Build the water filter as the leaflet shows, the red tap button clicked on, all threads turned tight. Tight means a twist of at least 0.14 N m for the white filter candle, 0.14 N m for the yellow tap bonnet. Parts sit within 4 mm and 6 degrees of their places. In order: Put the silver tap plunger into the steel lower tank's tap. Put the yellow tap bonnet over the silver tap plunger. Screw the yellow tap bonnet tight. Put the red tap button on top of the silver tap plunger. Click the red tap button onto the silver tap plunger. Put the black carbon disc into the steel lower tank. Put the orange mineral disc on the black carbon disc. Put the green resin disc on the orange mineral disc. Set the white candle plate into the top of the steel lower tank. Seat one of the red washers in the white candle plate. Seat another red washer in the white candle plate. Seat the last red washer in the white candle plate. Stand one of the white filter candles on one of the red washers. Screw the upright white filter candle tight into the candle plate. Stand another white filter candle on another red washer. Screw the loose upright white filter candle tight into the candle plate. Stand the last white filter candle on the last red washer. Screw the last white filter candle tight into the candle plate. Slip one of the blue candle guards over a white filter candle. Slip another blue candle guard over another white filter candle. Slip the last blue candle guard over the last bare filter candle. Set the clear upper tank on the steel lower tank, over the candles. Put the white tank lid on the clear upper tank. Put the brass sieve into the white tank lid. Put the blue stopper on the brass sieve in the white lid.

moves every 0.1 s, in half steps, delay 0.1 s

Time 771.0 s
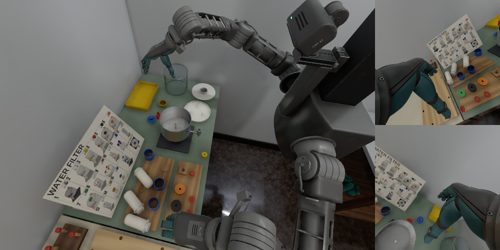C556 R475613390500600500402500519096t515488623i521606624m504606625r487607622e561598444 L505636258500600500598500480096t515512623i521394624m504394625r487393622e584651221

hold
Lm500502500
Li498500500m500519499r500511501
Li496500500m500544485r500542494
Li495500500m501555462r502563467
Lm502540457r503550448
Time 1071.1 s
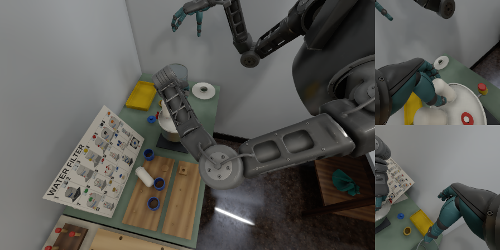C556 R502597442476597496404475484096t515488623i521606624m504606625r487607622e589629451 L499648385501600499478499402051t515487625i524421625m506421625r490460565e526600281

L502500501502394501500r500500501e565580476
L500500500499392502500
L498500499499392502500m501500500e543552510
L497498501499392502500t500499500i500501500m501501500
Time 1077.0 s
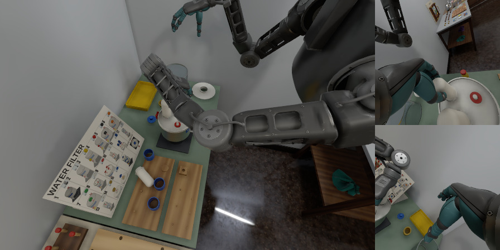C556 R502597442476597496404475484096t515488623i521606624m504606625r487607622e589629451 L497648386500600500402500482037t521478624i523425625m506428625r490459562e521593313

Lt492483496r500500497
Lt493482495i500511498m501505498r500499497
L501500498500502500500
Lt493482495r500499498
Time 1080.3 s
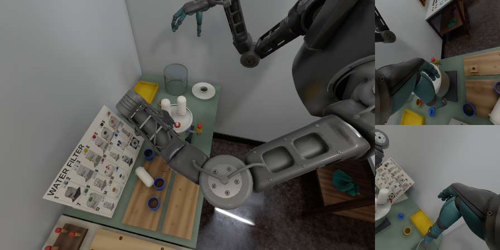C556 R502597442476597496404475484096t515488623i521606624m504606625r487607622e589629451 L474654344477597508410482460058t515490624i524416626m507417625r490460566e523589272

L458574421505480515500
L459576424502480516500
L462580427502480516500
L465584430503480514500
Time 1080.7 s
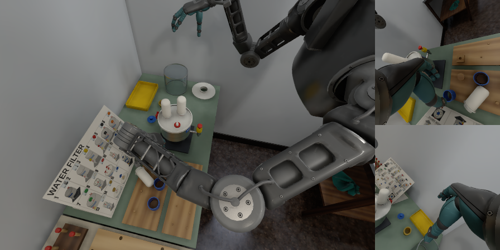C556 R502597442476597496404475484096t515488623i521606624m504606625r487607622e589629451 L464671325464593507420473446058t515490624i524416626m507417625r490460566e530595264

L466586433503482514500
L470582445501484513500
L477578459500486511500
L486562475499490508500
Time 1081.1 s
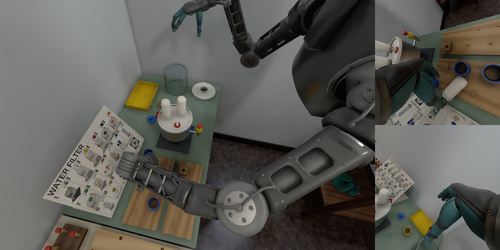C556 R502597442476597496404475484096t515488623i521606624m504606625r487607622e589629451 L457688312455589503430468436058t515490624i524416626m507417625r490460566e533601266

L494546487500494506500
L498524495
hold
hold
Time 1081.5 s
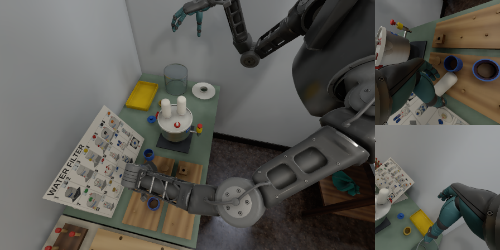C556 R503597442476597496404475484096t515488623i521606624m504606625r487607622e589629451 L456697310452588501434465433058t515490624i524416626m507417625r490460566e534604268

hold
L510508506500498500500
L517520511498496499500
L516534508e500508511
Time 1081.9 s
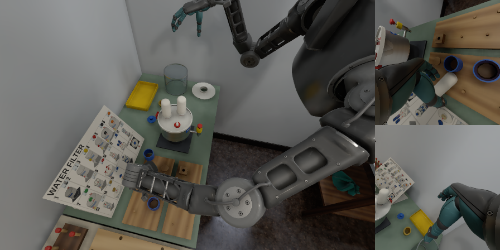C556 R502597442476597496404475484096t515488623i521606624m504606625r487607622e589629451 L458698311452588500435465433058t515490624i524416626m507417625r490460566e535605268

L507542505
L500546500
L500548500
L500536500
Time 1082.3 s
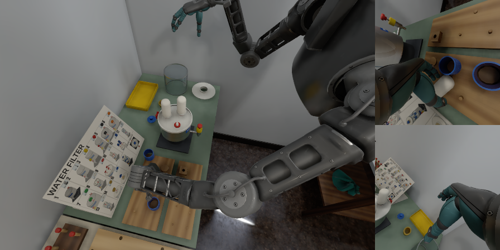C556 R502597442476597496404475484096t515488623i521606624m504606625r487607622e589629451 L458706311453588500435465433058t515490624i524416626m507417625r490460566e534607272

L500520500
L501508498500500500500
hold
hold
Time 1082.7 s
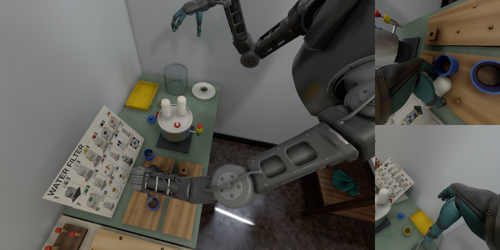C556 R502597442476597496404475484096t515488623i521606624m504606625r487607622e589629451 L458710311453588500435465433058t515490624i523417626m507417625r490460566e534609277

Lt500494500i500505500m500506500
Lt500488500i500511500m500512500
Lt500488500i500511500m500512500
Lt500497500i500504500m500503500
Lt500497499i500500499r500500499
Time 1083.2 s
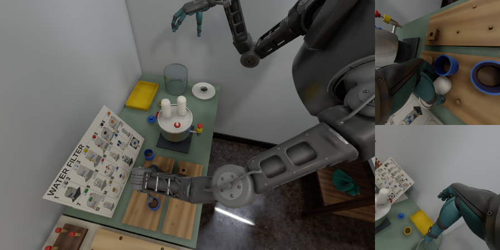C556 R503597442476597496404475484096t515488623i521606624m504606625r487607622e589629451 L458710311453588500435465433041t515482625i523426626m507426626r490460566e534609277

Lt501489498i500503499m499503499r500500497
Lt501483496i499507498m499507497
Lr500500497
Lt501483496i499511498m500511497r500500497
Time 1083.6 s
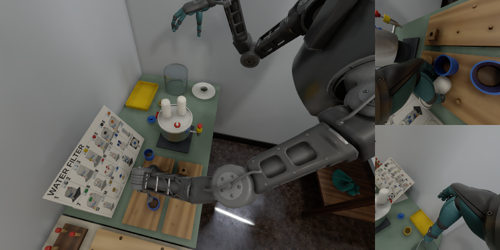C556 R502597442476597496404475484096t515488623i521606624m504606625r487607622e589629451 L458710311453588500435465433039t515479624i523425625m506426625r490460563e534609277

hold
Lm500510498r500500497
L497496501
L497480501499496497500r500499497
